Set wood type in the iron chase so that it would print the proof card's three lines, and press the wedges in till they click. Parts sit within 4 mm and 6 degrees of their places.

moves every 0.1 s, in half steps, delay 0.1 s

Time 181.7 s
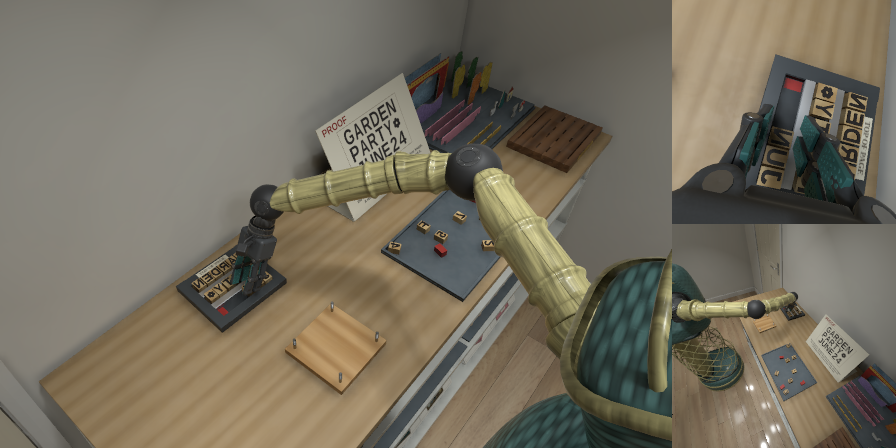C545 R443772465471591470427500569038e571677462

R577472533499534482500e556452510
R599484544498544478500e569454511
R612496549498550478500
R616502553501552477500
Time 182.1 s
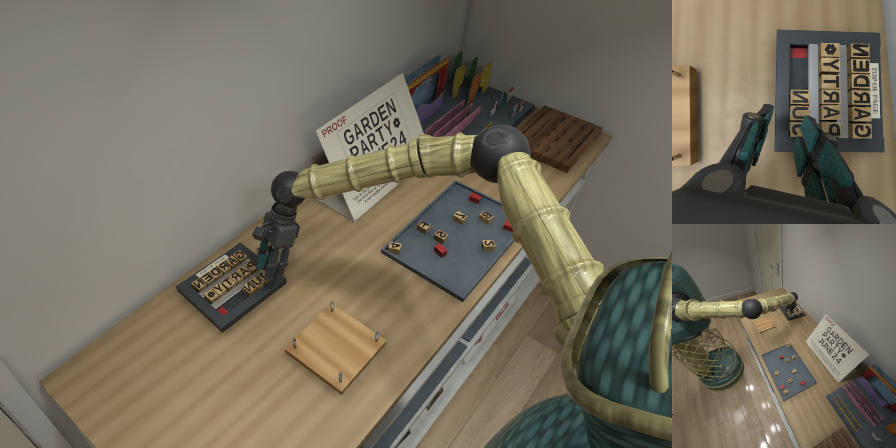C545 R462766473476594476451509587038e583667463

R616502553501554477500
R616502553502554479500e569458500
R620504555504554480500e572460497
R625504555504554480500e569460494
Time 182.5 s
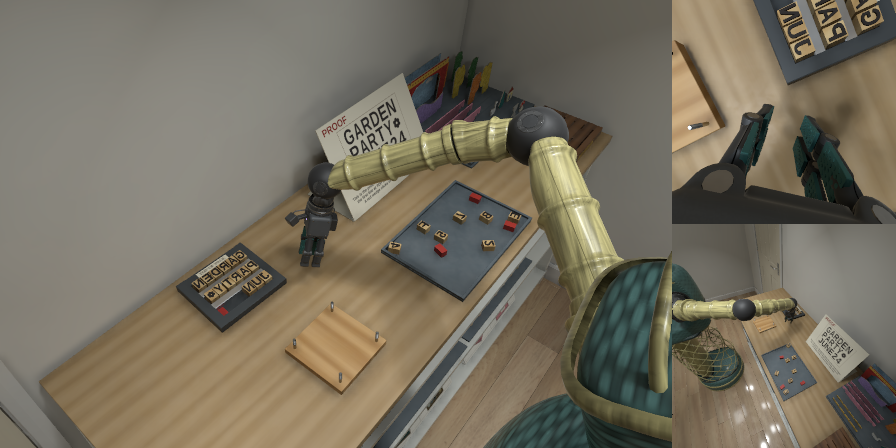C545 R487766485482597486491513599038e599657464

R625502555505556483500e566462492
R623502554507556483500e567466490
R625500553509556484500e565468488
R627500554510556487500e564468485
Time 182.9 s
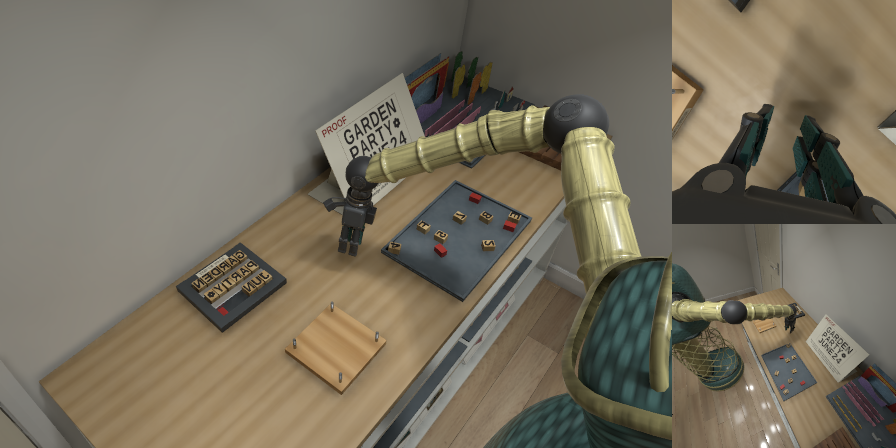C545 R514767497490599496533508594038e614649462

R627500554509556489500e562470484
R629500554511556489500e562474484
R632500553513556490500e561476482
R632498551513556490500e560476479
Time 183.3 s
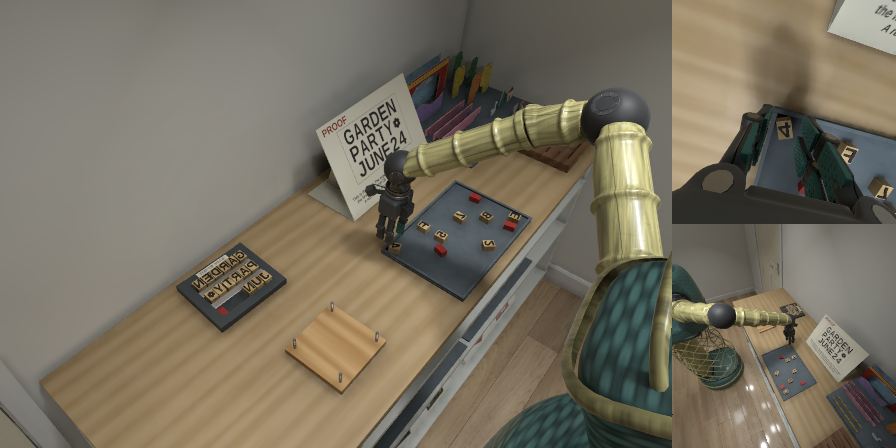C545 R542767508497600505569498572038e630643458

R631498549514556493500e560480479
R631496549515556495500e558480478
R633498549517556496500e557482478
R634496548519556497500e555486477
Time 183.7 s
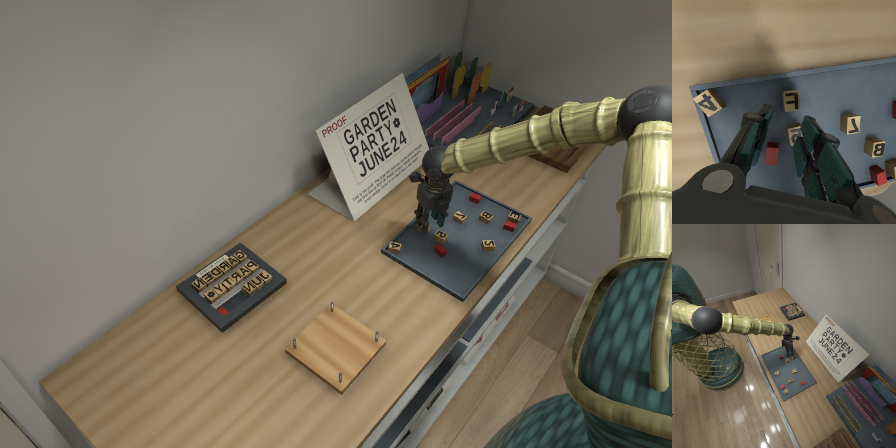C545 R571767519505599515592490537038e644639454

R635496546519556497500e551486475
R634496543520554499500e549486475
R630494542521554502500e545486475
R622496539521550502500e537486478
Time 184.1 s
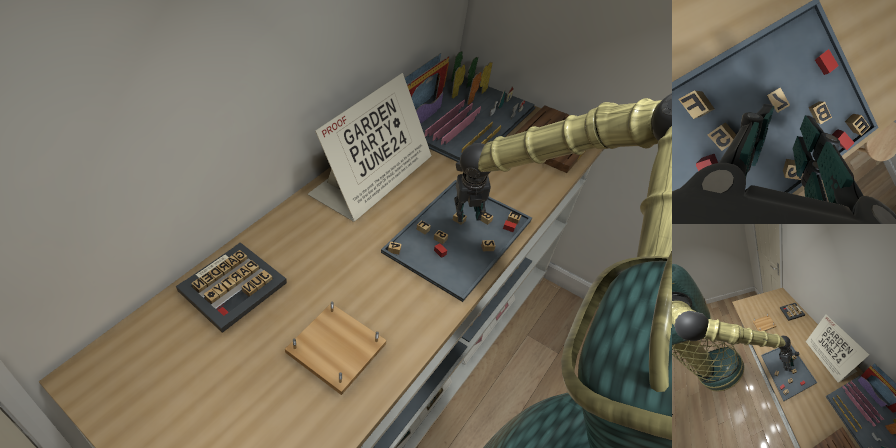C545 R600766528512596524599488496038e657637448

R615498536521546502500e529490482
R602502530518540503500e523494486
R589506525516536502500e517498490
R572510520514528502500
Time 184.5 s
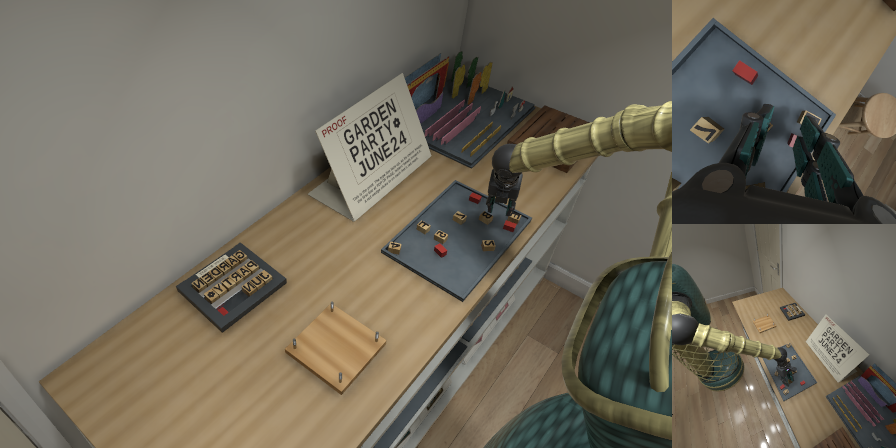C545 R623767535518593532593495463038e665635443

R554512515510522502500
R537508511508514501500
R522504505506510500500
R511500500
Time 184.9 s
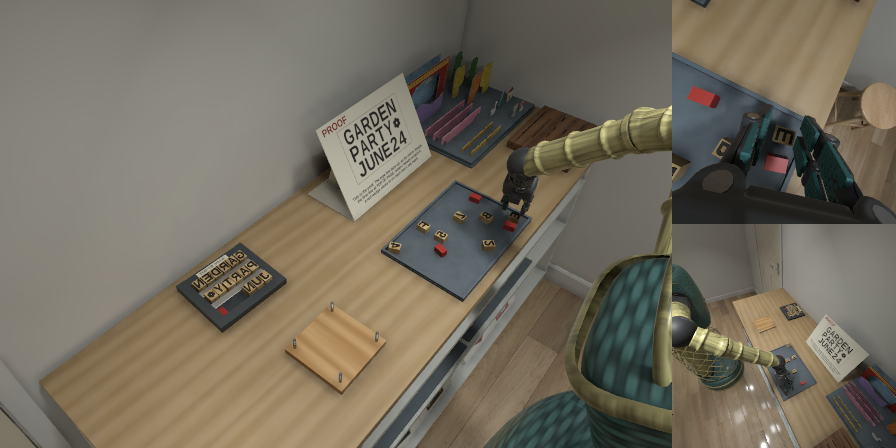C545 R634769539521591535587499450038e667635443

hold
R497494497
hold
R496496494
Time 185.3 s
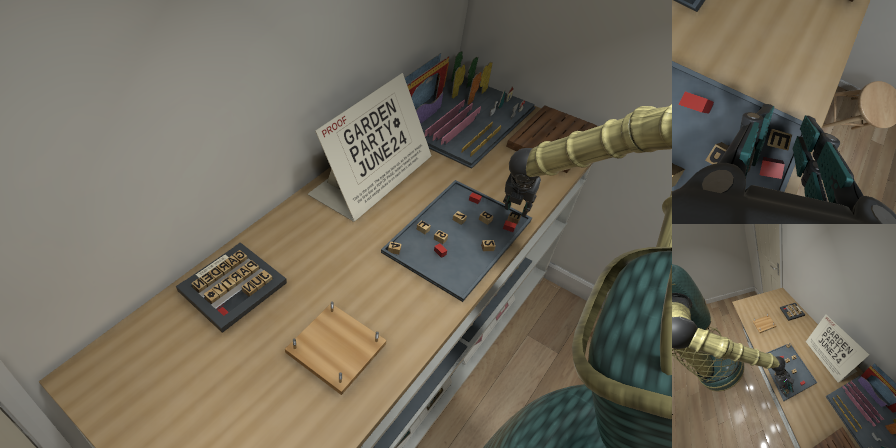C545 R636770539522591536585500448038e666634442

hold
hold
hold
hold
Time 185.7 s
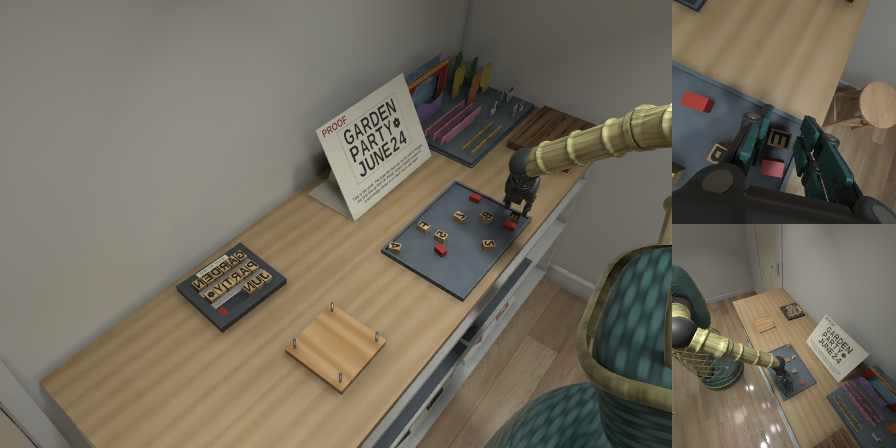C545 R636770539522591536586500448038e665633442

hold
R497502497
R495502496
Re515526506
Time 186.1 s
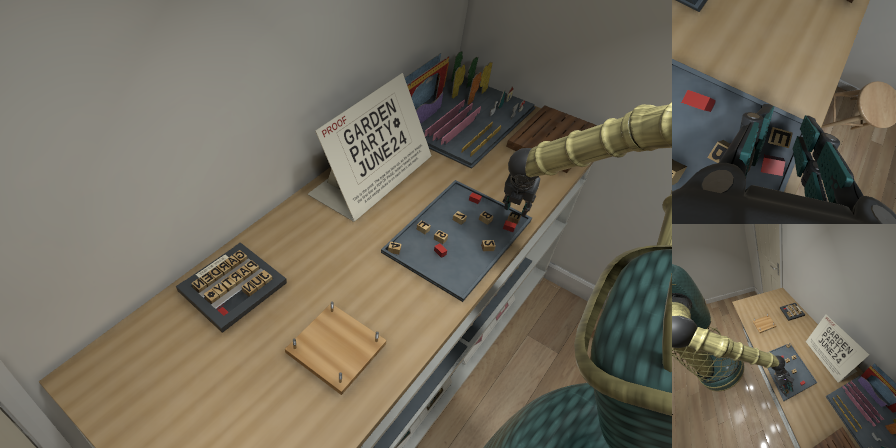C545 R635769539522591536585500448038e665633442

hold
hold
hold
R504508500
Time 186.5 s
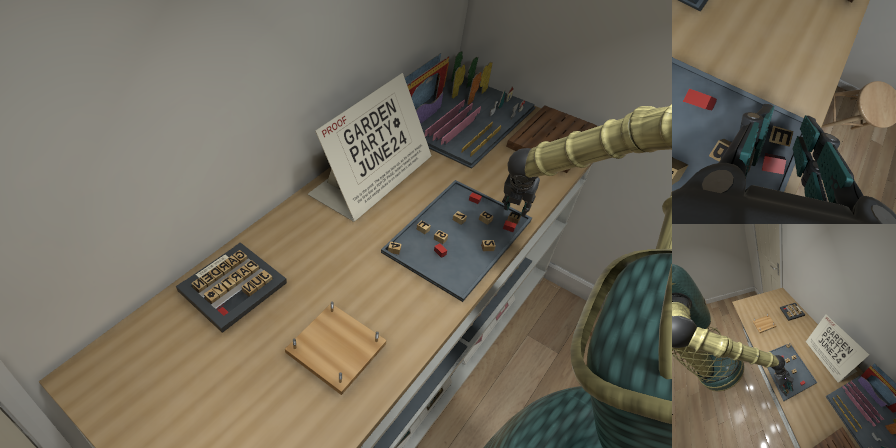C545 R635769538522591536585500448038e666634442

R508512501
R508516501
R504518501502500501500
R502522501
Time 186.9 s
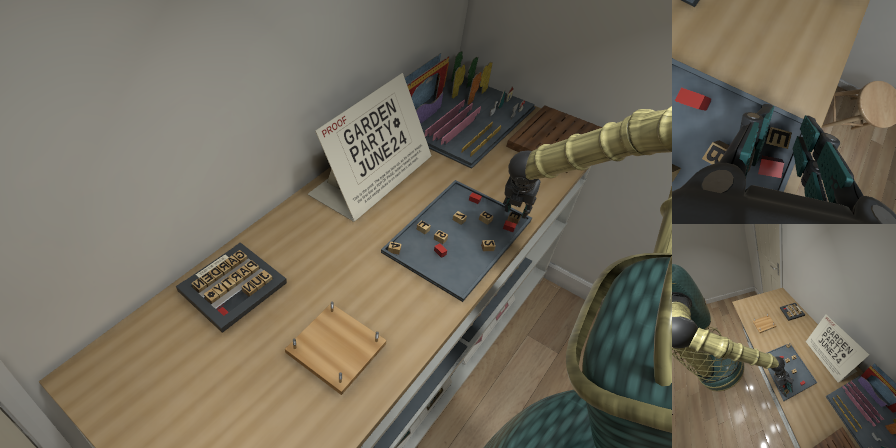C545 R636772538522591536585500448038e667636443

R500522500e508524507
R501516498e509520506
R501508498500500500485e503512503
hold
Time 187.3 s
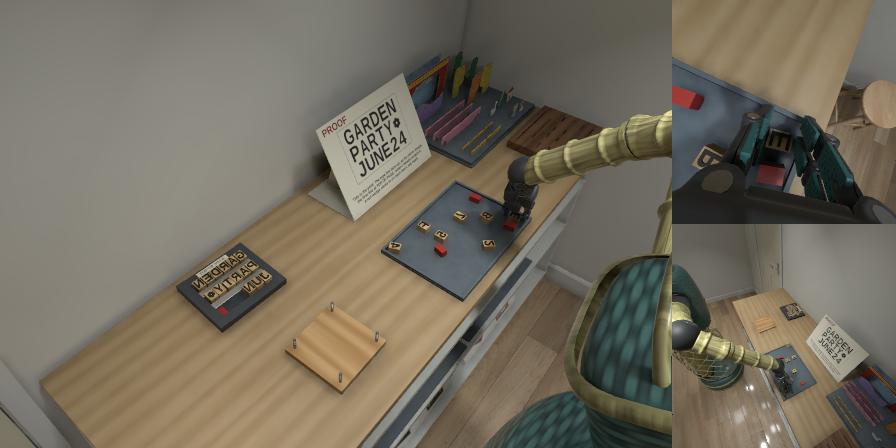C545 R636776539522590536585500448038e667639444

R499500497
hold
hold
hold
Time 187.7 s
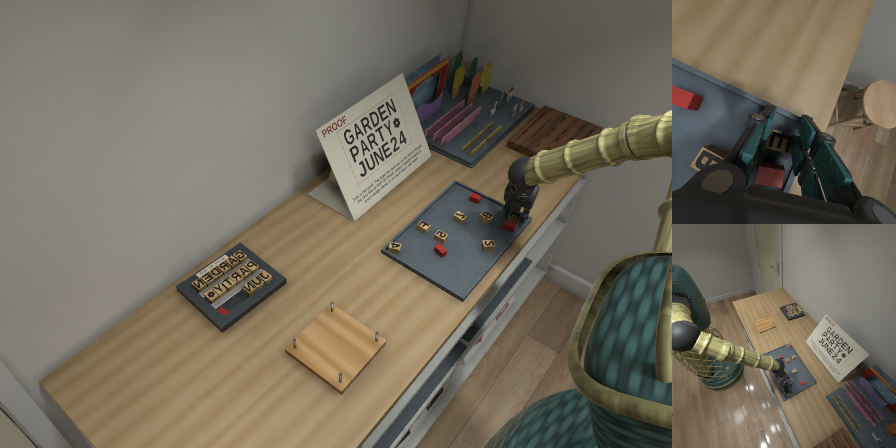C545 R636776539522591536585500448031e667639444

hold
R497488497
R497476497
R496458499
